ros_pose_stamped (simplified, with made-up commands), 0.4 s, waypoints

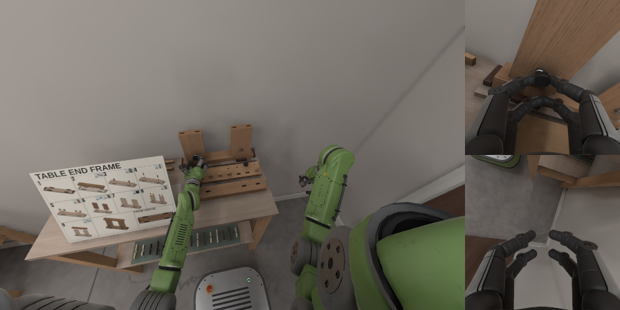R 401 -421 914, 14 -10 -99, 96 25 11, 20, tips 19 -18 147, 18 18 146, -18 18 147, -18 -18 147. L 633 74 926, 97 -12 -23, 0 -88 48, 18, tips 18 17 146, 18 -18 146, -18 -4 141, -18 6 142. Base. Camera 109 -14 1544, 65 -11 -75, -17 -98 0
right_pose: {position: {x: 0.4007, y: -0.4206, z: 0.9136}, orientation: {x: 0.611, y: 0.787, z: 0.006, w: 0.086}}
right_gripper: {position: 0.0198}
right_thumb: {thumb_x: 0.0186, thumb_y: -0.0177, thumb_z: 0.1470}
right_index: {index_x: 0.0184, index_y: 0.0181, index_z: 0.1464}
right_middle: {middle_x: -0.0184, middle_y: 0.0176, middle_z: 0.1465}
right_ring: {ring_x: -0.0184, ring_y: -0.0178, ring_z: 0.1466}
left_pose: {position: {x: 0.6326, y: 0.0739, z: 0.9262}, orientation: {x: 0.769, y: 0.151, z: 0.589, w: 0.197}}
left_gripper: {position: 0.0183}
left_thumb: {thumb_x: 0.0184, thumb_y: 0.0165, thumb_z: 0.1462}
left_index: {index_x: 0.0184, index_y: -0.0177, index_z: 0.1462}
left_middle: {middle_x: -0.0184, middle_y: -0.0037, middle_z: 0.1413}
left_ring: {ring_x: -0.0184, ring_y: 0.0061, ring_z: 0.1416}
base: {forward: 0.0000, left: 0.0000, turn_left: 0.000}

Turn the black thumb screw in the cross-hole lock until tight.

right_pose: {position: {x: 0.4006, y: -0.4205, z: 0.9136}, orientation: {x: 0.611, y: 0.787, z: 0.006, w: 0.086}}
right_gripper: {position: 0.0197}
right_index: {index_x: 0.0184, index_y: 0.0184, index_z: 0.1465}
right_middle: {middle_x: -0.0184, middle_y: 0.0181, middle_z: 0.1465}
right_ring: {ring_x: -0.0184, ring_y: -0.0182, ring_z: 0.1467}
left_pose: {position: {x: 0.6325, y: 0.0870, z: 0.9255}, orientation: {x: 0.784, y: -0.097, z: 0.600, w: -0.127}}
left_gripper: {position: 0.0037}
left_thumb: {thumb_x: 0.0185, thumb_y: -0.0055, thumb_z: 0.1372}
left_index: {index_x: 0.0184, index_y: 0.0131, index_z: 0.1313}
left_middle: {middle_x: -0.0184, middle_y: 0.0121, middle_z: 0.1335}
left_ring: {ring_x: -0.0184, ring_y: -0.0098, ring_z: 0.1338}
